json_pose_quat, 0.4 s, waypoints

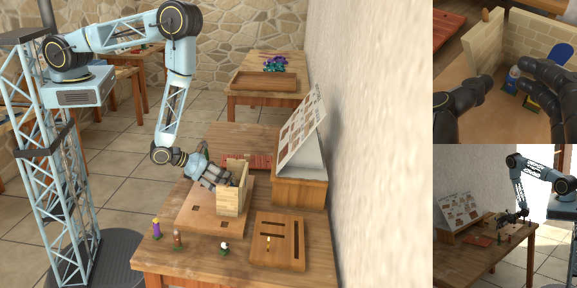R 626 -216 95, 86 7 -51, 10 -99 4, 28, tips 0 -27 176, 30 24 178, 0 25 179, -30 122 159. Camera 485 -1308 789, 9 89 -45, 99 -11 -2
{"arm": {"position": [0.626, -0.216, 0.095], "rotation": [0.008, -0.867, -0.055, -0.495], "gripper": 0.028, "thumb": [0.000, -0.027, 0.176], "index": [0.030, 0.024, 0.178], "middle": [0.000, 0.025, 0.179], "ring": [-0.030, 0.122, 0.159]}}

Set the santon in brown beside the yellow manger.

{"arm": {"position": [0.585, -0.201, 0.130], "rotation": [0.009, -0.867, -0.056, -0.495], "gripper": 0.029, "ring": [-0.030, 0.125, 0.156]}}
